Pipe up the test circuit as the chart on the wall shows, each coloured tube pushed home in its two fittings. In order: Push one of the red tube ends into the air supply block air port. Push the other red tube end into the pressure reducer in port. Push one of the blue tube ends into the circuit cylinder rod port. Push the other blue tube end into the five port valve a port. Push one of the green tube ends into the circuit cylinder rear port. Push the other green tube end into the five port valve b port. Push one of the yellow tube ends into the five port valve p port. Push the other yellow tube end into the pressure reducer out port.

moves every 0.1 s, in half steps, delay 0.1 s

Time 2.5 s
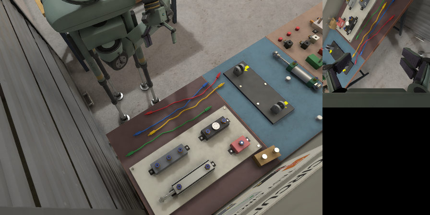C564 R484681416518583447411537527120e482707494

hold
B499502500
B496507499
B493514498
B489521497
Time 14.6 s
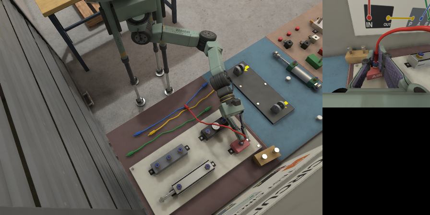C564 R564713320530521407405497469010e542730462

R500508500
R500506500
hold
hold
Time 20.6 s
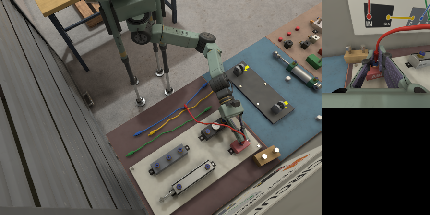C564 R564715319529518406405496469010e541734462

R502540498512500505500
R502546496
R502550496514500505500
R503552494
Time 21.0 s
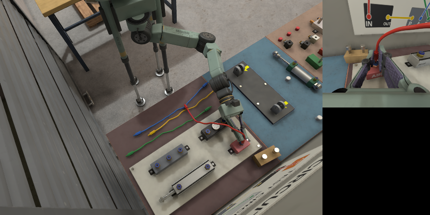C564 R564715320529518406405497470010e541734462

hold
hold
hold
hold
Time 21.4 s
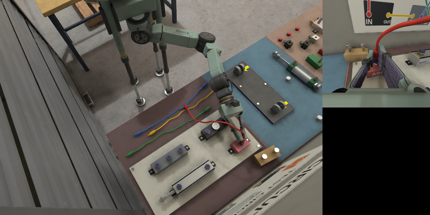C564 R564717320529519406405497470011e541734463

hold
R503544492512498505500
R503546492
R503550490514500505500
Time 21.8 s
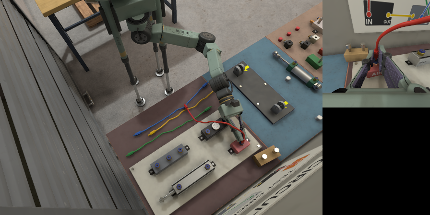C564 R564717320530519406405497469011e541735463

R503552490
hold
hold
hold
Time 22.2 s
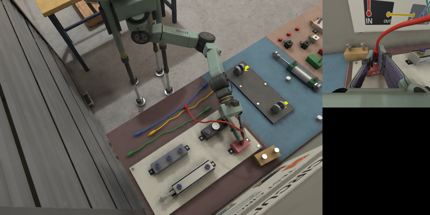C564 R564717321529520406405497470011e541734463

R503552488
R503554488514500505500
R503558486
R503558486516500506500
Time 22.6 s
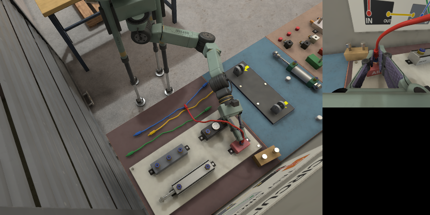C564 R563717321529520406405497470011e541735463

hold
hold
hold
hold
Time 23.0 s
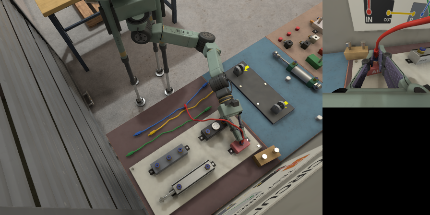C564 R563718321529521407405497470010e541735463

hold
hold
R504558484
R504560484
